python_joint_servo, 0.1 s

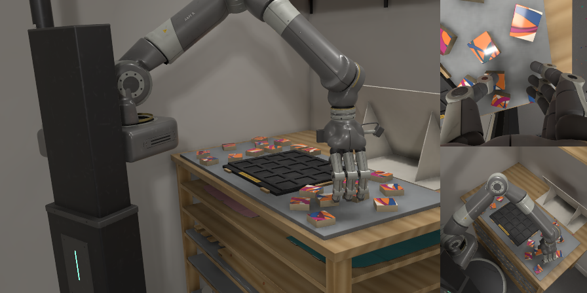R joints 29 51 -47 101 31 58 26, 298 -504 70, -2 -2 -100, -75 -66 3, 61, tips 0 -43 176, 30 41 178, 0 41 178, -30 41 178. Torso joints 827. Base. Camera -777 -997 482, 75 62 -24, 62 -78 -6
arm.servo_j([0.510, 0.885, -0.823, 1.766, 0.538, 1.004, 0.447])
arm.gripper.move(0.061)
arm.move_thumb(0.000, -0.043, 0.176)
arm.move_index(0.030, 0.041, 0.178)
arm.move_middle(0.000, 0.041, 0.178)
arm.move_ring(-0.030, 0.041, 0.178)
torso.move(0.827)
base.move(0.000, 0.000, 0.000)

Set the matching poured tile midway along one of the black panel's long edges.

arm.servo_j([0.488, 0.869, -0.829, 1.795, 0.541, 0.991, 0.453])
arm.gripper.move(0.062)
arm.move_thumb(0.000, -0.044, 0.176)
arm.move_index(0.030, 0.042, 0.178)
arm.move_middle(0.000, 0.042, 0.178)
arm.move_ring(-0.030, 0.042, 0.178)
